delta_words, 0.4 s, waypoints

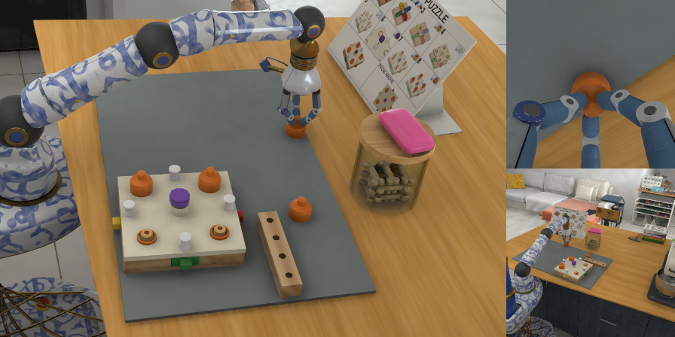R 200 1097 1506, 3 100 1, 82 -3 57, 12, tips 0 -13 147, 13 8 147, -13 8 146. Base. Camera 1152, 6 64 77, 100 -9 0

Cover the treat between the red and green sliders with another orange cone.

R up 14 near 1 close 12t500507497i491493496m506496496
